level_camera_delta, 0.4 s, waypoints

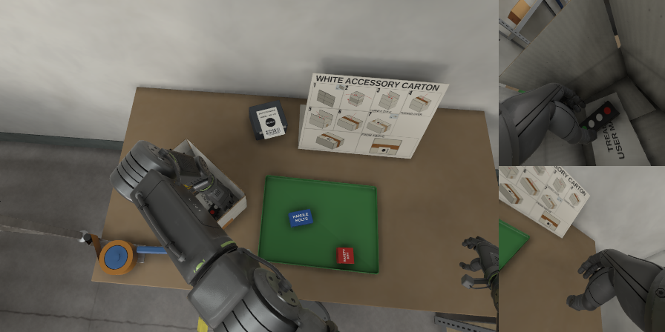R 572 838 35, 2 100 3, 39 -4 92, 41, tips 13 12 105, 18 67 105, 3 66 105, -10 66 103, -23 68 92. L -111 988 211, -15 98 10, -81 -18 55, 42, tips 12 -12 105, 17 -66 106, 4 -66 105, -10 -66 102, -23 -68 92. Base. Camera 1066, 0 95 32, 100 0 0

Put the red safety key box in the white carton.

R500500500500500500501t500500500i500500500m500500499r500500500l500500500 L501343499500500500500t500500500i500500500m500499500r500499500l500500500 B500500500
